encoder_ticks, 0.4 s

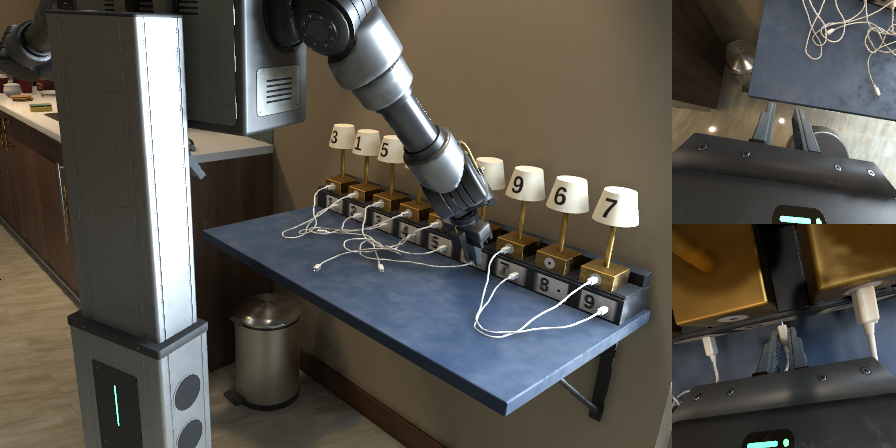R joints 31 25 -31 61 -29 -54 72, 636 -361 39, 42 -15 -90, -34 -94 0, 12. L joints 31 73 -66 130 -29 -41 89, 410 333 199, 53 -22 -82, -39 -92 0, 25. Torso joints 923. Base. Camera -753 -725 604, 83 45 -33, 49 -87 3
2395,2329,1692,2744,1721,1433,2871,12,2395,2874,1294,3527,1716,1581,3057,25,923,0,0,2048

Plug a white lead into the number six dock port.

2420,2322,1678,2693,1746,1467,2846,0,2401,2869,1294,3524,1707,1580,3063,25,923,0,0,2048
